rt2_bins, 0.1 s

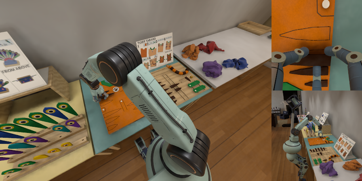R 495 246 51, 0 1 -100, 55 83 1, 38, tips 0 -26 146, 24 12 146, -24 14 147. Base. Head -28 55. Camera 38 176 692, 50 -27 -82, -47 -88 0

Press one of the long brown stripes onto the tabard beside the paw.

0 128 128 126 128 128 128 214 128 128 128 128 128 128 127 128 128 128 128 128 128 128
